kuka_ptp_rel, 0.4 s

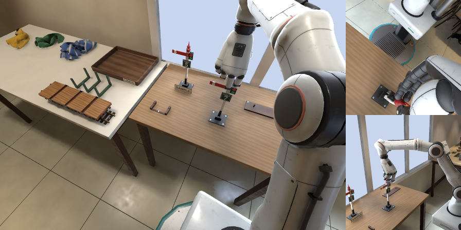R joints -28 27 67 -39 122 156, 588 256 289, 41 6 -91, -89 -16 -42, 10, tips 15 52 175, 33 79 176, 9 88 178, -15 61 79, -31 60 72. Torso joints 480. Base. Camera 5 196 738, 52 31 -80, 52 -85 0

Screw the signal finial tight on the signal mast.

PTP_REL {A1 0.05, A2 0.21, A3 -0.45, A4 -0.39, A5 0.71, A6 -0.40}
GRIP(8.5)
SET_thumb({thumb_x -13.8, thumb_y -26.6, thumb_z 9.0})
SET_index({index_x 1.2, index_y 4.5, index_z 1.6})
SET_middle({middle_x 0.9, middle_y 19.3, middle_z 8.1})
